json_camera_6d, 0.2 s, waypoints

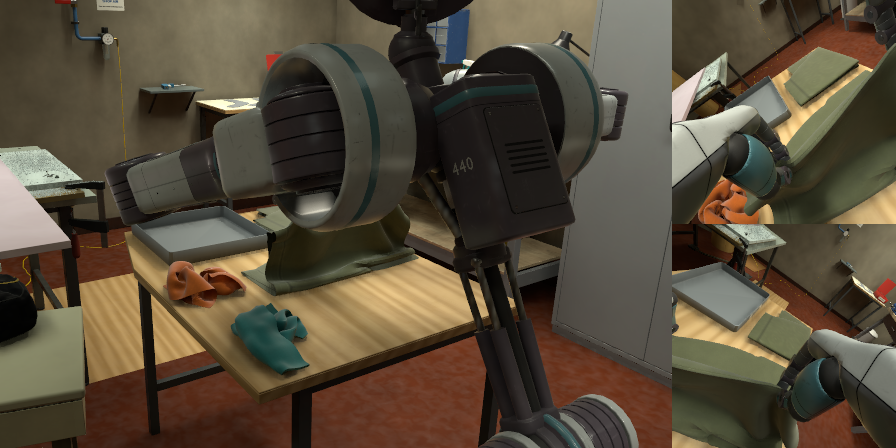R 99 -128 1731, 3 97 23, -56 -18 81, 0, tips 21 54 151, 28 71 155, 6 67 153. L -76 -23 1608, 3 97 24, 56 18 -81, 0, tips 22 -53 150, 30 -70 154, 6 -67 152. Base. Camera 1372, 3 -95 -31
{"right": {"position": [0.099, -0.128, 1.731], "rotation": [-0.827, 0.152, -0.542, -0.562, -0.180, 0.807], "gripper": 0.000, "thumb": [0.021, 0.054, 0.151], "index": [0.028, 0.071, 0.155], "middle": [0.006, 0.067, 0.153]}, "left": {"position": [-0.076, -0.023, 1.608], "rotation": [0.828, -0.160, 0.537, 0.559, 0.180, -0.809], "gripper": 0.000, "thumb": [0.022, -0.053, 0.150], "index": [0.030, -0.070, 0.154], "middle": [0.006, -0.067, 0.152]}, "base": [0.000, 0.000, 0.000]}

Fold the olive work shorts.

{"right": {"position": [0.113, -0.131, 1.707], "rotation": [-0.827, 0.148, -0.543, -0.562, -0.162, 0.811], "gripper": 0.000, "thumb": [0.025, 0.077, 0.141], "index": [0.029, 0.049, 0.146], "middle": [0.006, 0.060, 0.149]}, "left": {"position": [-0.066, -0.025, 1.591], "rotation": [0.829, -0.155, 0.538, 0.559, 0.163, -0.813], "gripper": 0.000, "thumb": [0.025, -0.074, 0.141], "index": [0.029, -0.051, 0.146], "middle": [0.006, -0.063, 0.150]}, "base": [0.000, 0.000, 0.000]}
